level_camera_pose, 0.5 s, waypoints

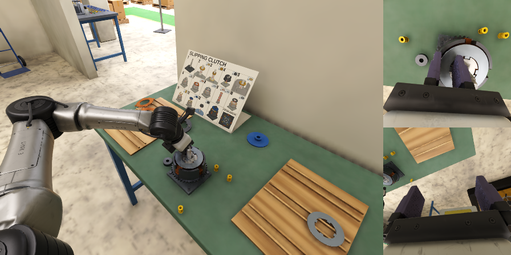R 320 176 109, 0 100 0, 52 0 -86, 94. L -27 490 460, 28 90 32, 71 3 -71, 23. Base. Camera 613, 0 65 76, 100 0 0
R580544277500600500552500414094 L493622365528590532571503429023 B500500500

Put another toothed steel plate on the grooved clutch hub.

L493623365528590533571504429038
